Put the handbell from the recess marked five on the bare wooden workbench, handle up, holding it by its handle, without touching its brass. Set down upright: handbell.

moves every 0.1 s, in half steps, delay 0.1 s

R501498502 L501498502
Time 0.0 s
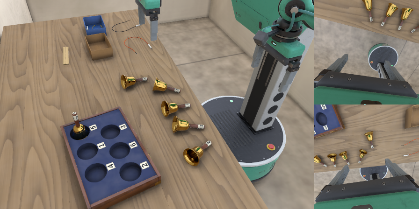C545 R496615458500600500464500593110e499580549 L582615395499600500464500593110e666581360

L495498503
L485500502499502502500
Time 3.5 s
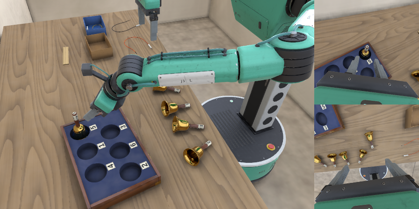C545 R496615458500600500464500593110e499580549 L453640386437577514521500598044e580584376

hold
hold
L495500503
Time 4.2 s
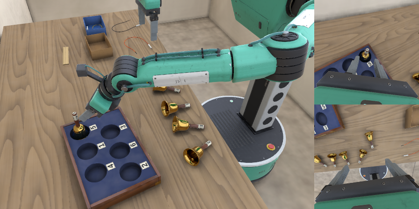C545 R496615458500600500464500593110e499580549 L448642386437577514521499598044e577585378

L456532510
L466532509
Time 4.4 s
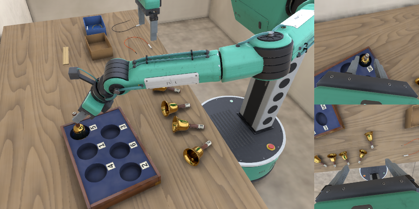C545 R496615458500600500464500593110e499580549 L443645387437577514521499598044e572588383

L475528508
L483518508
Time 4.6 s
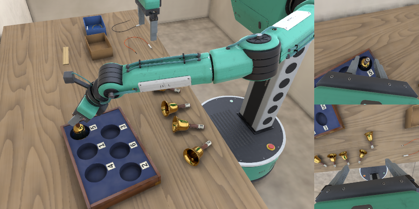C545 R496615458500600500464500593110e499580549 L440648388438577514522499598044e567592387

L490512506498500501460
L496504505498500501460
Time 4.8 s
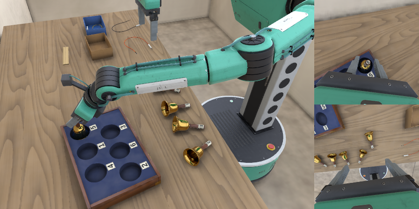C545 R496615458500600500464500593110e499580549 L438651388437577514521499598044e565594390

L499502502500500500460
hold
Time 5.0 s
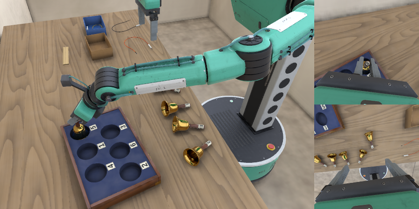C545 R496615458500600500464500593110e499580549 L437651388437577514522500598014e564595391

hold
L503498503
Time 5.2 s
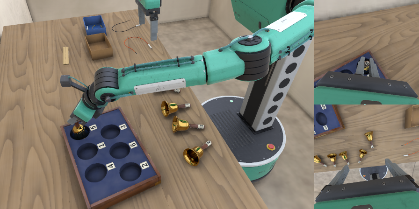C545 R496614458500600500464500593110e499580549 L437651388437577514522499598013e564595391

hold
hold
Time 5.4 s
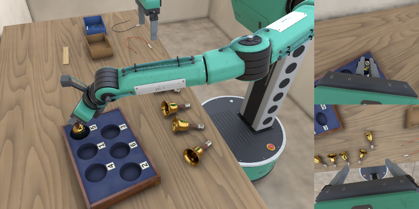C545 R496615458500600500464500593110e499580549 L437651388437577514521499598013e564595391

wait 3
L503498503
hold
hold
L503492503
L503484503
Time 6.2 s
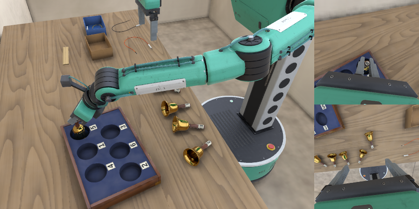C545 R496615458500600500464500593110e499580549 L437651388437577514521499598013e564595391

L503466503
L503450503
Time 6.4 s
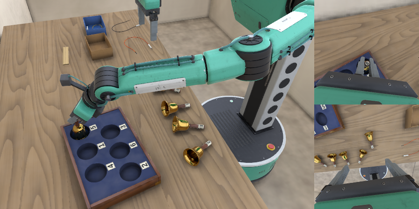C545 R496615458500600500464500593110e499580549 L437650388438577514522499598013e564595391

L503444503
Re501502498 L503446503e494474507
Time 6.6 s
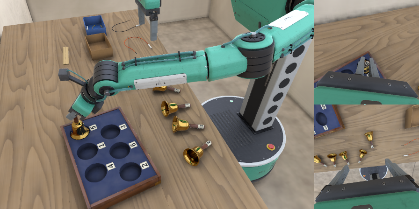C545 R496615458500600500464500593110e499580549 L437645388437577514521499598013e564592390

L503460503
L501474502
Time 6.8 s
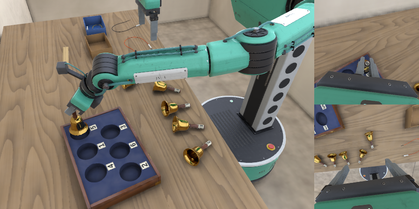C545 R496615458500600500464500593110e499580549 L437640388437577514521499598013e565589390

L503488503
hold
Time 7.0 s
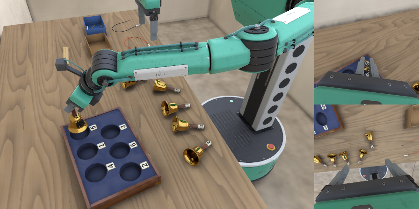C545 R496615458500600500464500593110e499580549 L437638388437577514522499598013e565588390

hold
hold
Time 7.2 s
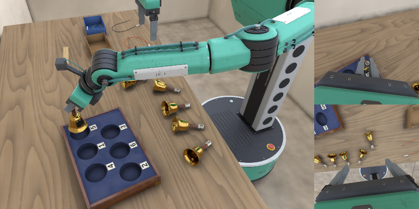C545 R496615458500600500464500593110e499580549 L437638388437577514522499598013e565587390

L499496512
L495496524
L491496541
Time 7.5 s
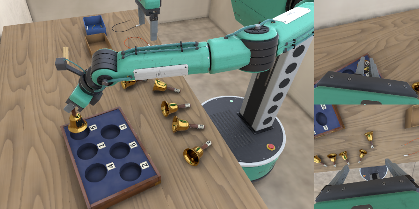C545 R496615458500600500464500593110e499580549 L437638389437577514522499598013e565587390

L486496556
L480496578
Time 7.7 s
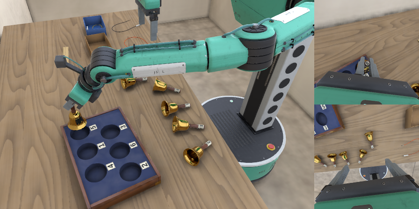C545 R496615458500600500464500593110e499580549 L436638391437577514522499598013e564587391

L474496592e463496550
L472498600e461492558
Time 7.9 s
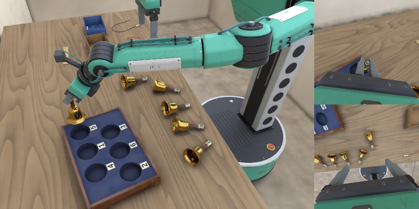C545 R496615458500600500464500593110e499580549 L434638399438577514521499598013e561587394

L473506598
L480530580
